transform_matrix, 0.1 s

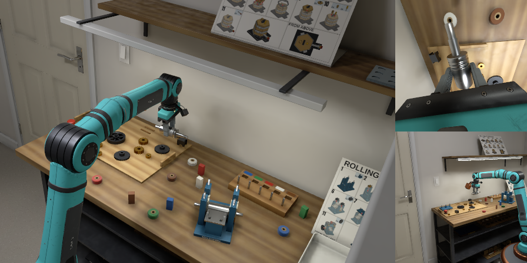R 773 178 148, 9 2 -100, -97 -23 -9, 41. Base. Camera -253 -735 1014, 68 51 -53, 64 -77 9
matrix: 0.231 -0.969 0.092 0.773 -0.973 -0.230 0.022 0.178 -0.001 -0.094 -0.996 0.148; gripper: 0.041
base: 0.000 0.000 0.000

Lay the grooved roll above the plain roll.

matrix: 0.273 -0.959 0.072 0.742 -0.962 -0.272 0.018 0.101 0.002 -0.074 -0.997 0.167; gripper: 0.031
